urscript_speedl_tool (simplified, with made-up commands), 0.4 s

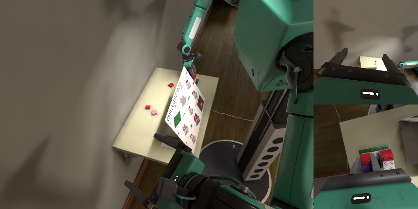R 181 980 1139, 34 93 -12, -36 1 -93, 31. L -61 430 212, -70 34 63, 55 -30 78, 110. Base. Camera 1065, -6 75 66, 100 8 0

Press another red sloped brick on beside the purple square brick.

right: speedl(in_tool([0.012, -0.003, -0.026, 0.00, 0.04, 0.00]), a=5)
right: rq_move(209)
left: speedl(in_tool([0.001, 0.002, 0.003, 0.00, 0.00, 0.00]), a=5)
left: rq_move(0)
set_base([0.000, 0.000, 0.000])
